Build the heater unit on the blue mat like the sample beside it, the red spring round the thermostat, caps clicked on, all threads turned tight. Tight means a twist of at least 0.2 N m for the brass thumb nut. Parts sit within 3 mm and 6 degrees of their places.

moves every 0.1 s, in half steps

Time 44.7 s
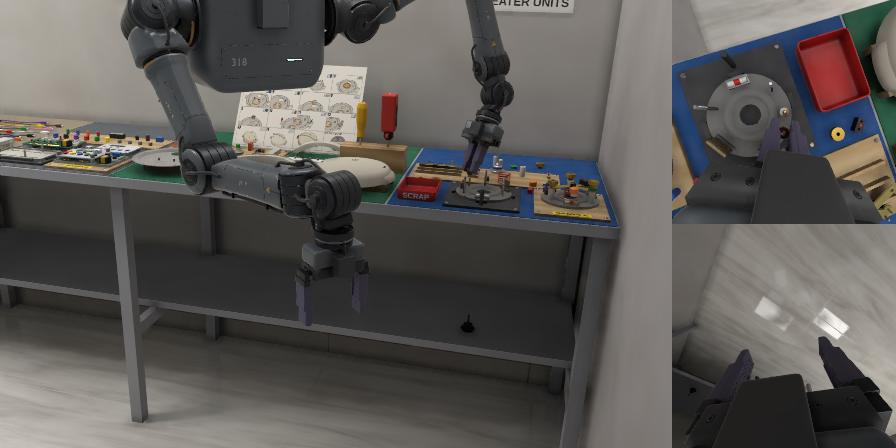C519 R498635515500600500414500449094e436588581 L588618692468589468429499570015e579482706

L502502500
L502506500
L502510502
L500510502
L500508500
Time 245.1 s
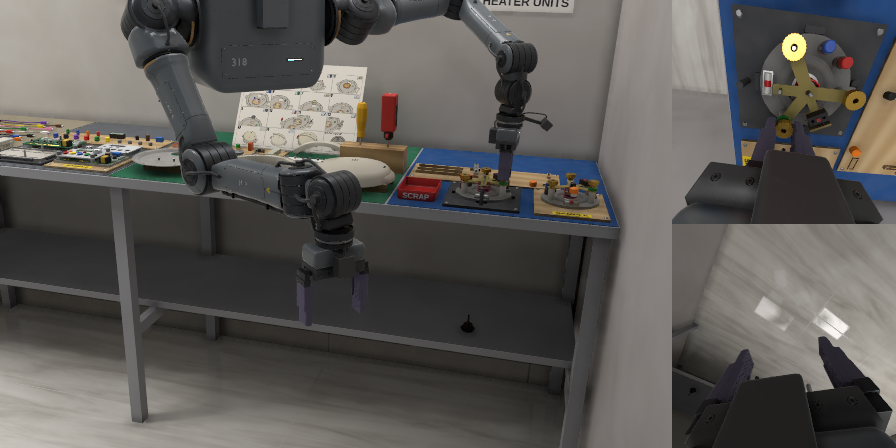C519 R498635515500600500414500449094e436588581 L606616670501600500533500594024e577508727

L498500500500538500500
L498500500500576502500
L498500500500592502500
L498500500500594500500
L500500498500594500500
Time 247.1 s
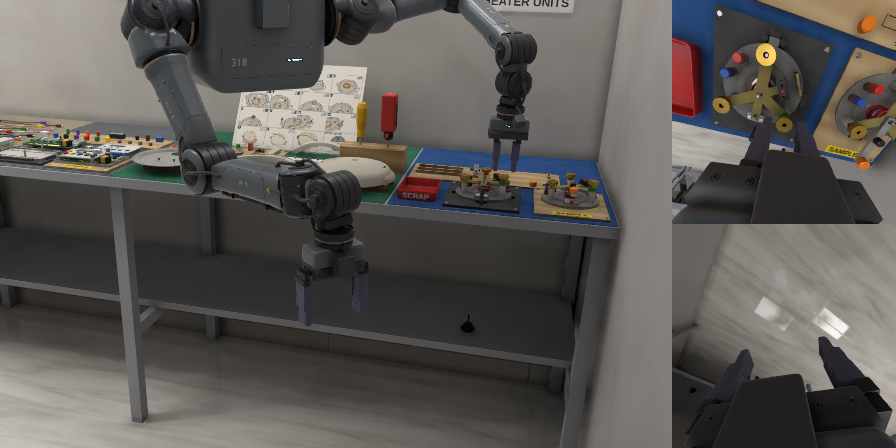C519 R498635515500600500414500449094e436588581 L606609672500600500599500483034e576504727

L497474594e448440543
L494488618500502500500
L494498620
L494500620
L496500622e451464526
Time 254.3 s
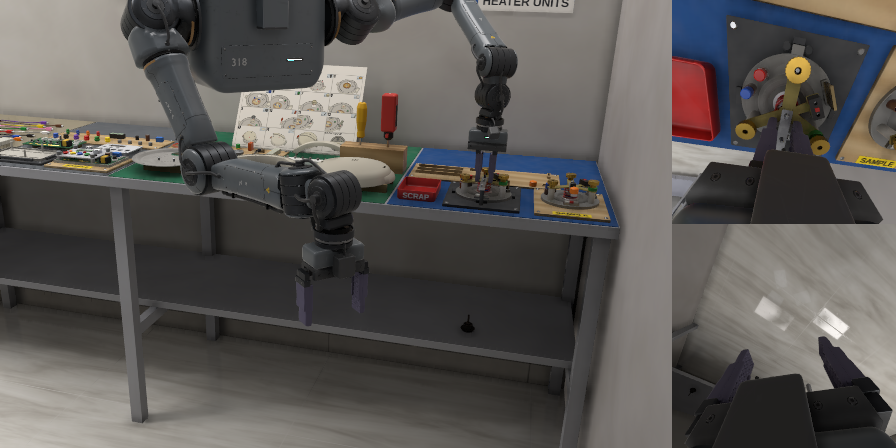C519 R498635515500600500414500449094e436588581 L595619675500600499596500473022e574503730

hold
hold
L500488502
L502470504e487490513
L509466528500496500500
L519478569500488500500
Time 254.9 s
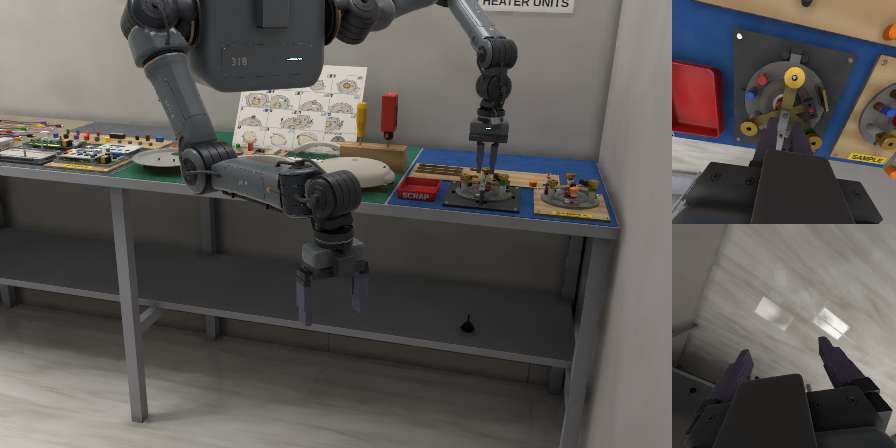C519 R498635515500600500414500449094e436588581 L596614680500600499597500476022e571500733

L525490599502482500500
L527496607502480500500
L529498604500480500500
L527500597500482500500e469482519
L522502585502486500500e477492515
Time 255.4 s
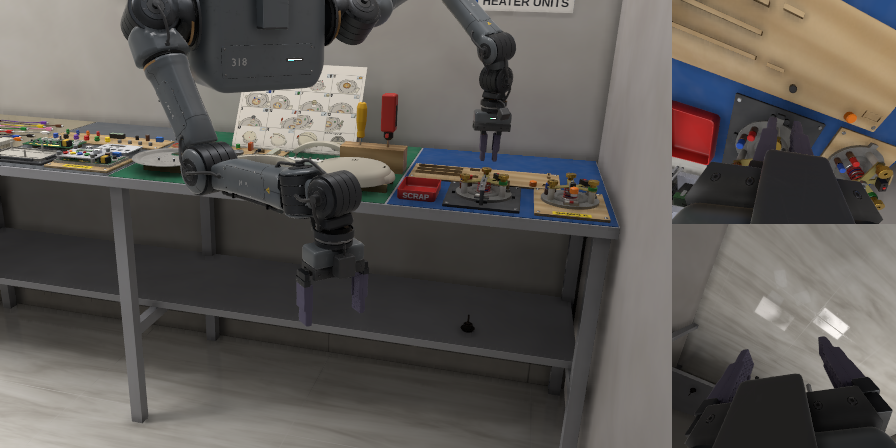C519 R498635515500600500414500449094e436588581 L604613708500600500600500493022e561490739

L517506567502488500500
L512514545500490500500
L507520520500492500500
L502518504
hold
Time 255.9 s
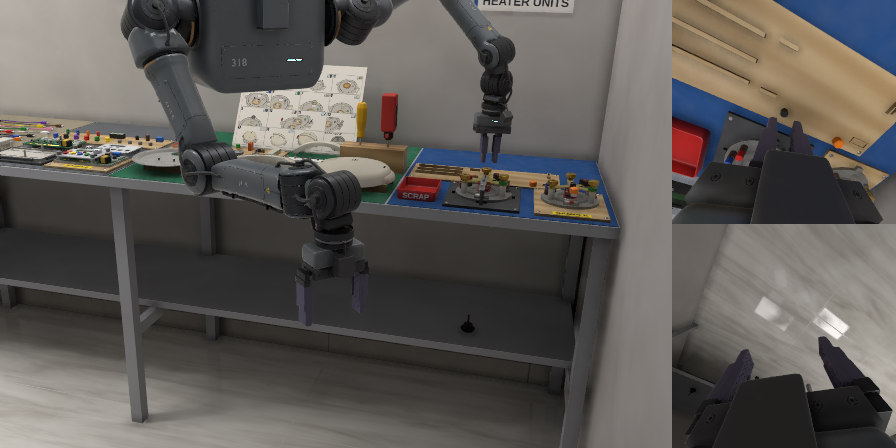C519 R498635515500600500414500449094e436588581 L606617716500600500600500500022e561492740

hold
L500500500
hold
hold
L500520500
L500538498
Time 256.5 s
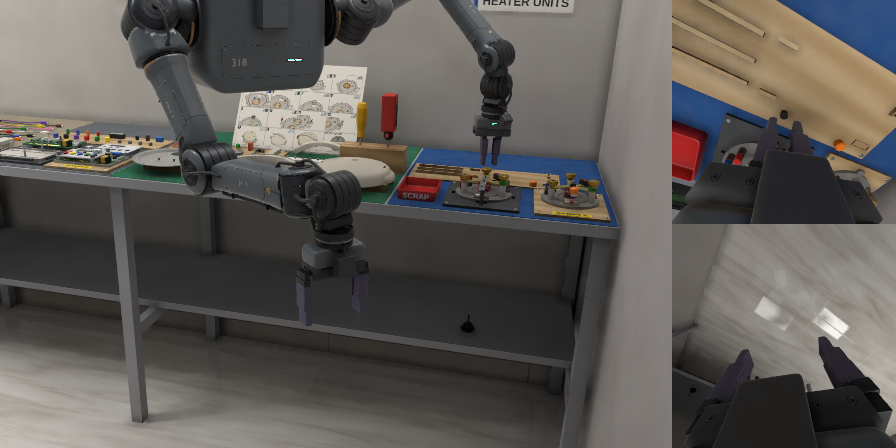C519 R498635515500600500414500449094e436588581 L606620716500600500600500500022e561493739

L500548498
L500546498
L500536500
L500522500
L500510500
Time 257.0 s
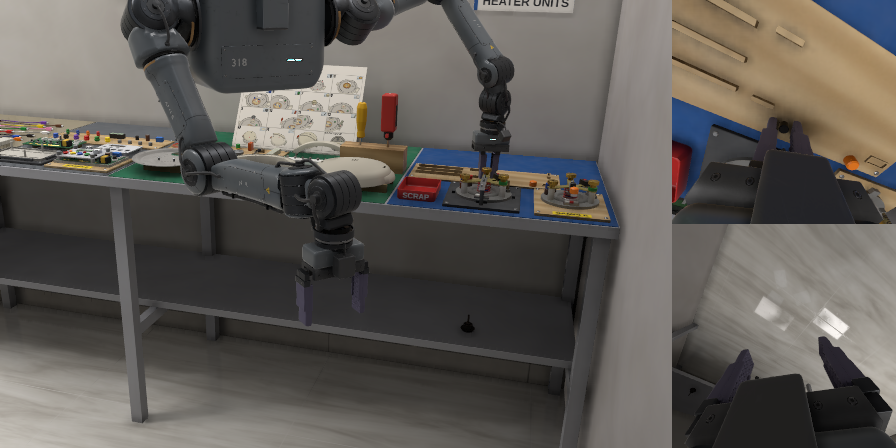C519 R498635515500600500414500449094e436588581 L606629715500600500600500500022e567498737

hold
hold
L500500500500500500486
hold
hold
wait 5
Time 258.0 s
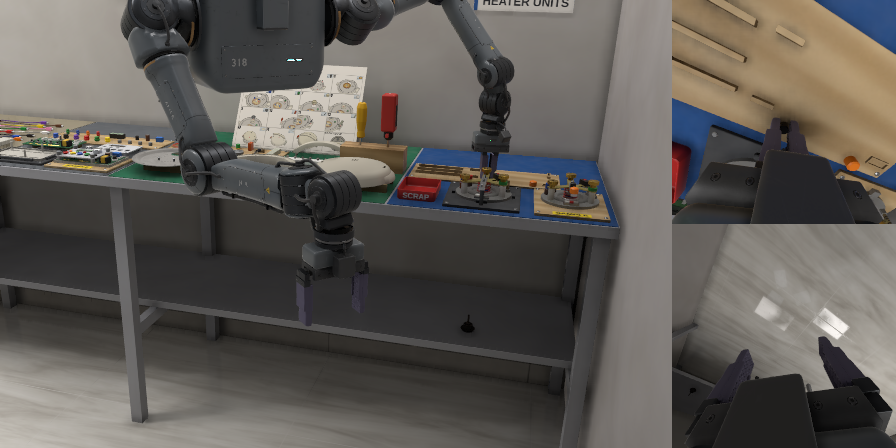C519 R498635515500600500414500449094e436588581 L606629716500600500600500500013e567499737

L500474500
L498444496e471470517
L493424478e465464518
L486420451500500500500
L478450417
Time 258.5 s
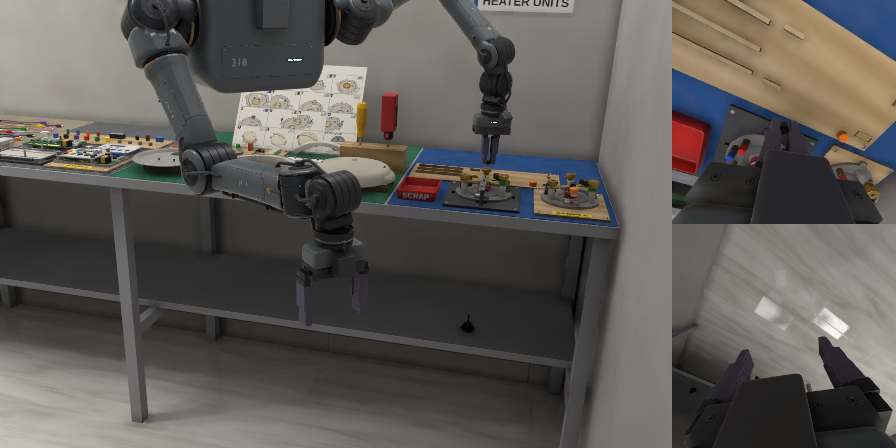C519 R498635515500600500414500449094e436588581 L604614710500600500600500500013e560491740

L471484390
L466500378
L468502384500502500500
L473502401
L478502419
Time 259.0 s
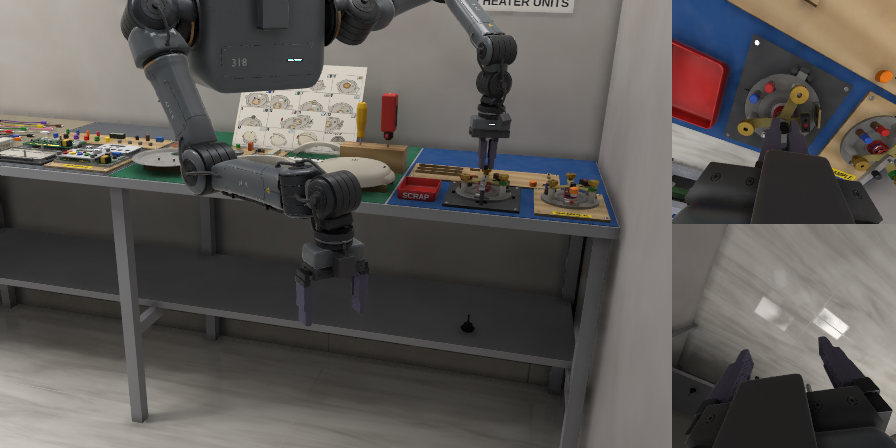C519 R498635515500600500414500449094e436588581 L597612682500600500600500499013e570499734

L485504443
L490506465
L495506484
hold
hold
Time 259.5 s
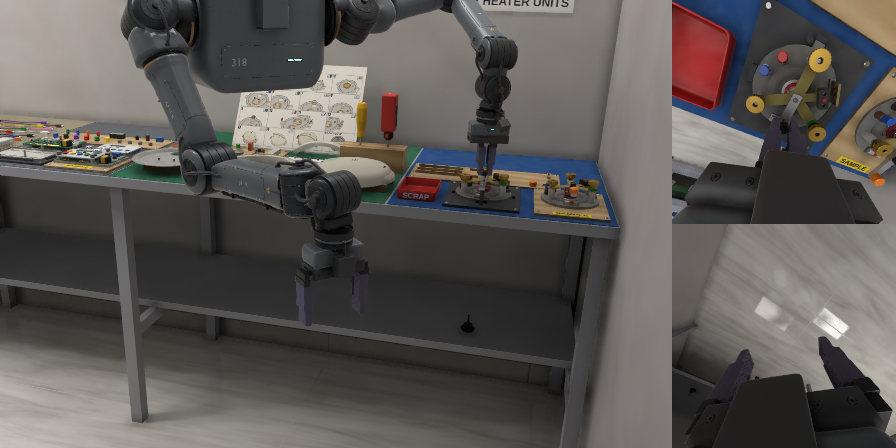C519 R498635515500600500414500449094e436588581 L593613671500600500600500499013e574504730

hold
L500502500
L500506500
L500510500
L500510500
L500510502
